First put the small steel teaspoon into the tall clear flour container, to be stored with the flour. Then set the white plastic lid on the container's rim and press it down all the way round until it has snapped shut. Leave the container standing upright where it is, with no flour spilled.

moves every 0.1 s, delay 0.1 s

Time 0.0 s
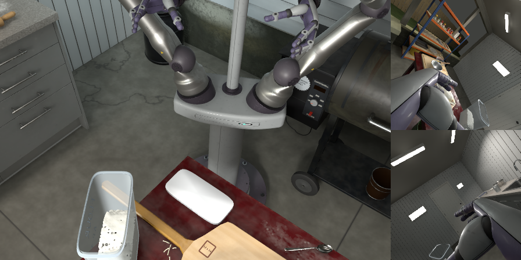C548 R474645482512518402404479484106t516488636i528615637m505616638r482616634 L563645474415518451449484584105t517512636i528385637m505384638r482384634

hold
Lm500501500
Lm500519500r501510502
Lm500542495r504541499
Lm500564476r506569479
Li500501500m500558461r505567459
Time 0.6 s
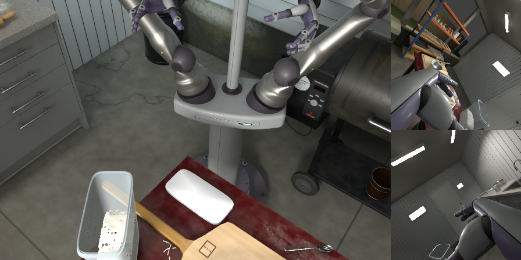C548 R474645482512518402404479484106t516488636i528615637m505616638r482616634 L563645474415518451449484584089t517512636i528385637m505429632r486427632

Lr503540464
hold
Lr500505490
Li500501500r500503491
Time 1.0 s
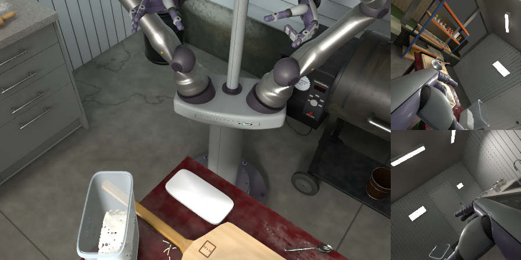C548 R474645482512518402404479484106t516488636i528615637m506616638r482616634 L563645474415518451449484584071t517512636i528386637m505463599r489467595

L499502496499500497500t500494501i499509501
L497505489497499493500t500489501i499514501
L495508482495498488500t500487501i499514501
L494511477494498485500t500488500i499511500
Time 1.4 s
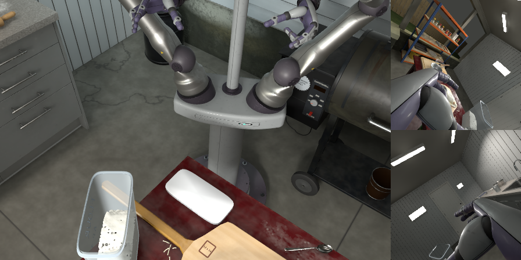C548 R474645482512518402404479484106t516488636i528615637m506616638r482616634 L563648469418525449446493584054t517502637i527399638m506463599r489469588

L494513474494498483500t500491500i500504500
L495515473494498482500t500496500i500503500
L496515472494499482500t500496500i500504500m500501499
L497515472494500482500t500487500i499514499m500502496r500501496
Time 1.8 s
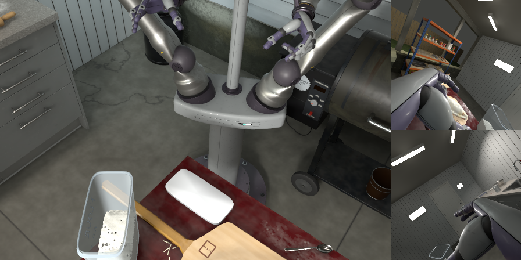C548 R474645482512518402404479484106t516488636i528615637m506616638r482616634 L561654457428541445445515583042t517494637i526406639m506463599r489469588

L498516472495500482500t500497500i500503500m500500499r500501500
L499517472495500482500t500502500i501496500m500499501r500500501
L500517472495501482500m500499502
L501517472496502482500
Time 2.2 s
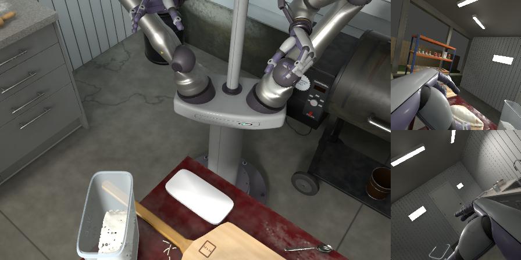C548 R474645482512518402404479484106t516488636i528615637m506616638r482616634 L561662445441556442453535581039t517491637i526407638m506464598r489470588

L502518472496502482500
L503519472497502482500
L504520472497503482500
L505520472497504482500
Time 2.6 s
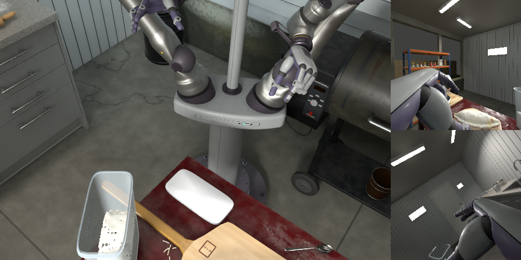C548 R474645482512518402404479484106t516488636i528615637m506616638r482616634 L563671432456568442469549581040t517492637i526406638m506464598r489469588

L506520473497504482500
L506522473497505482500
L508522474497505482500
L509523474498505482500
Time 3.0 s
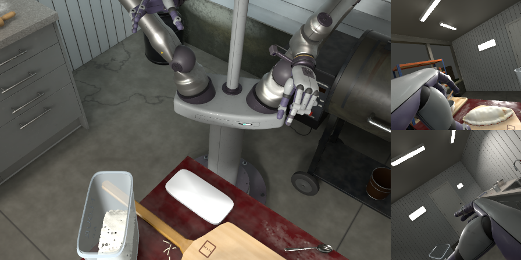C548 R474645482512518402404479484106t516488636i528615637m506616638r482616634 L567681420472576442490558581040t517492637i526406638m506464598r489469588

L510523475498506483500
L511523475498507483500
L512524475499507483500
L512525475499507483500
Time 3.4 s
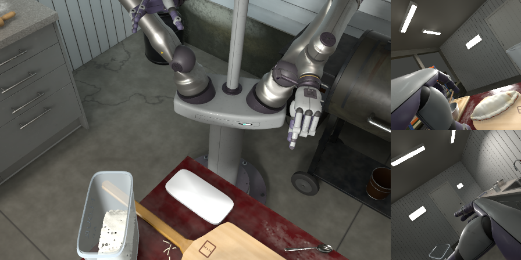C548 R474645482512518402404479484106t516488636i528615637m505616638r482616634 L572692409487581443514559580040t517492637i526406638m505464598r489469588

L513525477499508483500
L514526478499508483500
L515525478498508484500
L515526479499509484500
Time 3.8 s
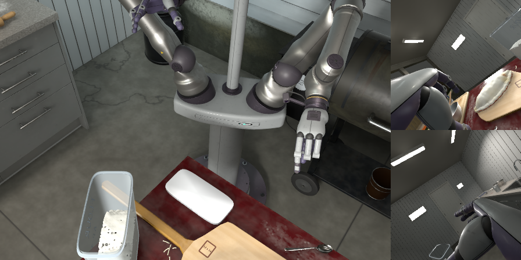C548 R474645482512518402404479484106t516488636i528615637m505616638r482616634 L579703399501582442538553576040t517492637i526406638m506464598r489469588

L517526480499509484500
L518527480499510484500
L518527481499510484500
L519529482499510484500
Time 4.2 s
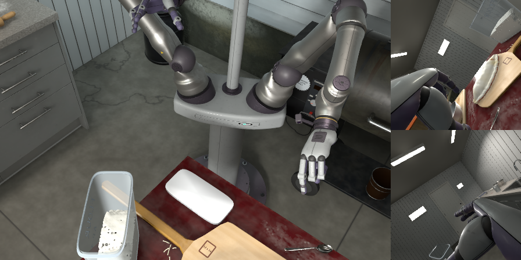C548 R474645482512518402404479484106t516488636i528615637m506616638r482616634 L587715390513580441561541568040t517492637i526406638m506464598r489469588

L520529483499510485500
L521529484499511485500
L521529485499511485500
L521529486499512485500
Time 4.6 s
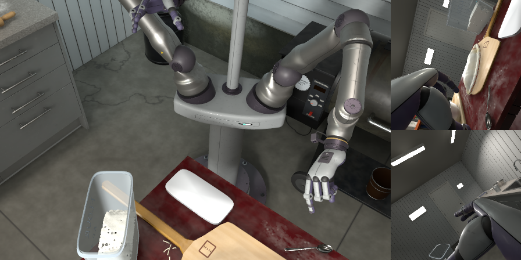C548 R474645482512518402404479484106t516488636i528615637m506616638r482616634 L597728383521575438579525556040t517492637i526406638m505464598r489469588

L522529487499512486500
L523530488499512486500
L522531488500511487500
L521532487500509489500
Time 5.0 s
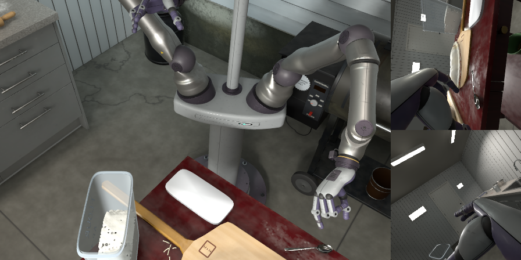C548 R474645482512518402404479484106t516488636i528615637m506616638r482616634 L607741378525570433591506540040t517492637i526406638m506464598r489469588

L516528488499506493500
L511522490499503497500
L506513494500501499500
hold
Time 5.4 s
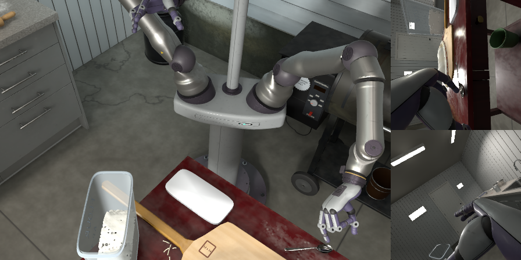C548 R474645482512518402404479484106t516488636i528615637m505616638r482616634 L612750373525568431594500534040t517492637i526406638m506464598r489469588

hold
L501501500
L504505503501500500500
L507509507
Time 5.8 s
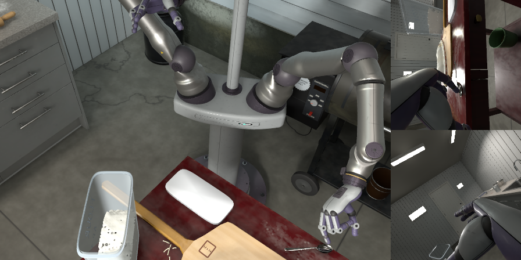C548 R474645482512518402404479484106t516488636i528615637m505616638r482616634 L613751374525569432594500535040t517492637i526406638m506464598r489469588

L507509507501500499500
L505506504
L501504501501500500500
L498503498
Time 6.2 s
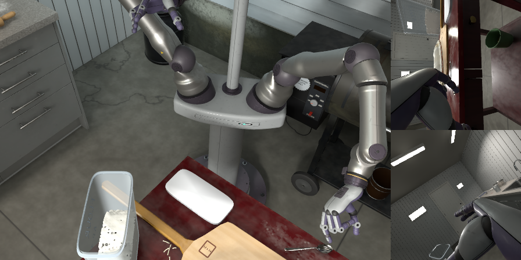C548 R474645482512518402404479484106t516488636i528615637m505616638r482616634 L615754376526569433594499535040t517492637i526406638m506464598r489469588

L494501494
L492500490499500500500
L491500489
L491501488499500500500
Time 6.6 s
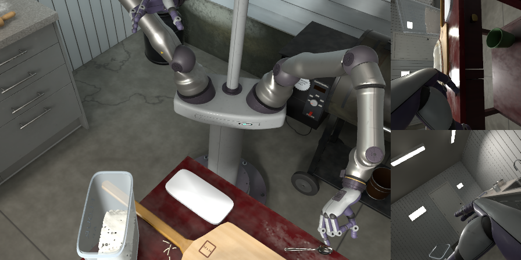C548 R474645482512518402404479484106t516488636i528615637m505616638r482616634 L612755372525569432594499535040t517492637i526407638m506464598r489469588

L492501489499500500500
L493501490499500500500i500499500
L495497494
L497493498i500498500
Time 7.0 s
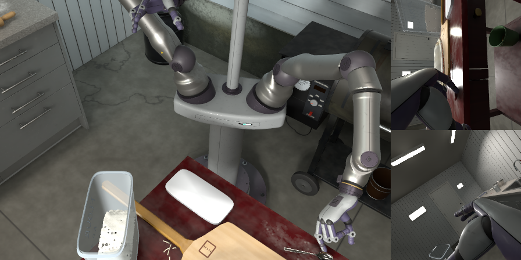C548 R474645482512518402404479484106t516488636i528615637m506616638r482616634 L609754368525568431594500534040t517492637i526406638m506464598r489469588

L499488500i500499500
L499487501
L492490499499501500500
L483495496498501500500
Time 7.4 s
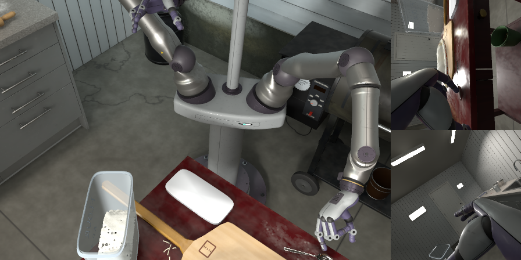C548 R474645482512518402404479484106t516488636i528615637m506616638r482616634 L608750368525568431594500534041t517492637i526405638m506464598r489469588

L474497493
L468499492498500500500
L460502492498500501500
L458504493499499502500
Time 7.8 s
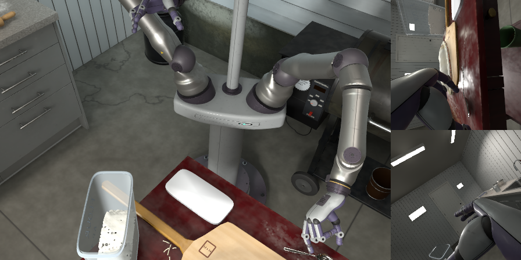C548 R475645482512518402404479484106t516488636i528615637m506616638r482616634 L594749364524566429594502534041t517492637i526405638m505464598r489469588

L473503496
L491500499
hold
L500500500
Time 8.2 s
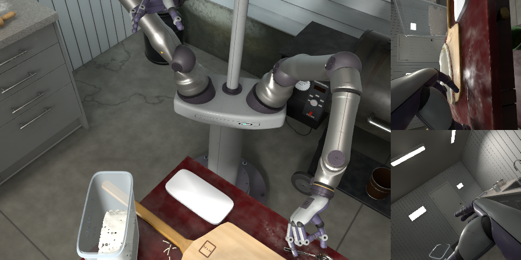C548 R474645482512518402404479484106t516488636i528615637m505616638r482616634 L587750363524566429594503535041t517492637i526405638m505464598r489469588

L501501499500501499500t500498500i500502500
L502504496498504494500t500493500i499508500
L504506493496508488500t500489500i499511500
L505508493495510486500t500490500i499511500
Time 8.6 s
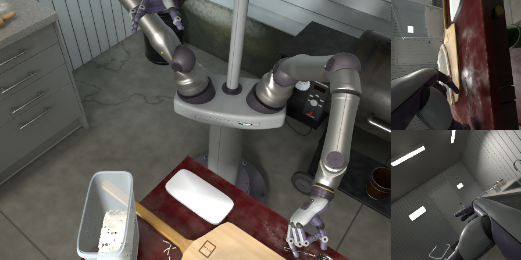C548 R474645482512518402404479484106t516488636i528615637m505616638r482616634 L588751361525562426596495529031t517486637i526413638m505464598r489469588

L505507494495510487500t500498500i500504500
L504506497496509489500t501485498i499516497m500501497r500501497
L502504500498508493500t500499500i500502500m500500501r500499500
L501502503500506496500t500496499i500505499m500501500r500499500
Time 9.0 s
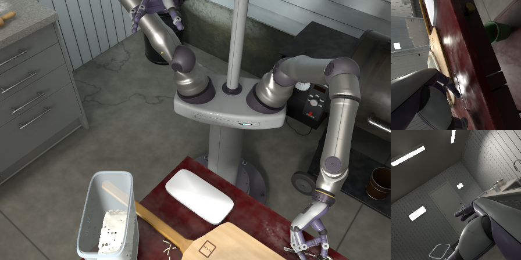C548 R474645482512518402404479484106t516488636i528615637m505616638r482616634 L589753360524554419597480516013t517475636i525426637m505464597r489470587

L500501506501504499500t499504500i500494501m500500502r500500502
L499500509502504500500r500500501
L501501510502503501500m500499500
L501501510503503502500i500498500
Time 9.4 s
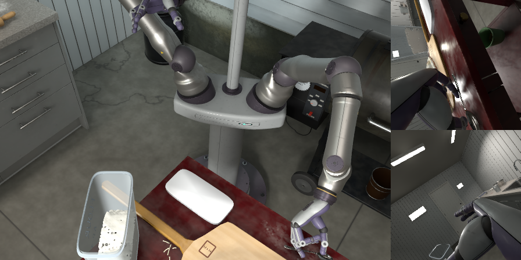C548 R474645482512518402404479484106t516488636i528615637m506616638r482616634 L589754363520555419597480510019t517478636i525421638m505464599r489469588

L502502510503502503500
L504502511503501504500i500498500
L506502510504501505500
L507502509504501505500
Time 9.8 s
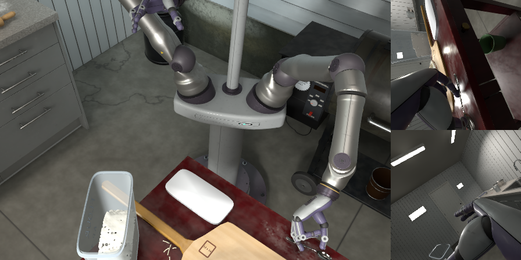C548 R474645482512518402404479484106t516488636i528615637m506616638r482616634 L590754368514560421599485506020t517478636i525420638m505463598r489469588

L509502509504500505500i500498501
L511502509504500506500
L511503508504500507500
L511504507504499507500
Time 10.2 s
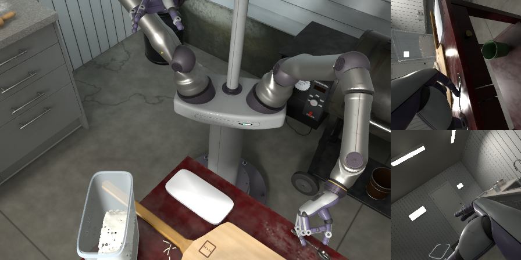C548 R474645482512518402404479484106t516488636i528615637m505616638r482616634 L594754372508565424600494506022t516478636i525417639m505463598r489469588

L511504506504498508500i500501500
L513504506504497509500
L513504506504497510500i500502499
L508503506505498512500i500503499
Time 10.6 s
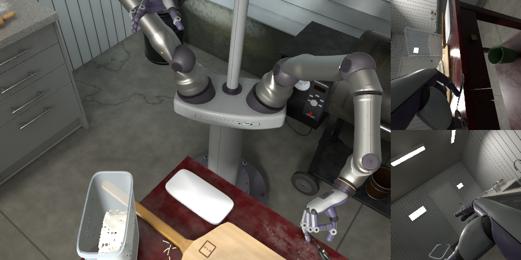C548 R474645482512518402404479484106t516488636i528615637m506616638r482616634 L599756375501569428599508510022t516479636i525417639m506463598r489469588

L502502507506499514500
L497502508507500515500
L495503509508501516500
L494504510507501517500
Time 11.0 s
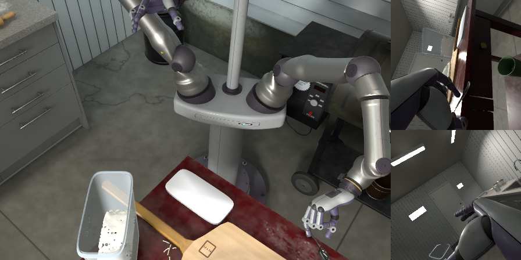C548 R474645482512518402404479484106t516488636i528615637m506616638r482616634 L597757379485575435595529511020t516479636i525420638m506463598r489469588

L495505511506500517500
L496504510505500518500i500499500
L498503508505499518500
L499503506504497518500
